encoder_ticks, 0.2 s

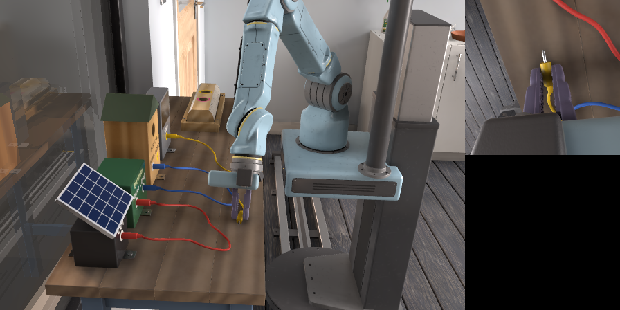R joints -47 39 20 110 -8 8 -22, 296 517 15, 4 47 -88, 100 -7 1, 11. Torso joints 465. Base. Camera 285 1371 553, 4 -90 -43, -100 -5 2
1510,2490,2274,3302,1955,2136,1801,11,465,0,0,2048

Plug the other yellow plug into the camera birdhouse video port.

1518,2469,2280,3303,1954,2157,1798,0,465,0,0,2048
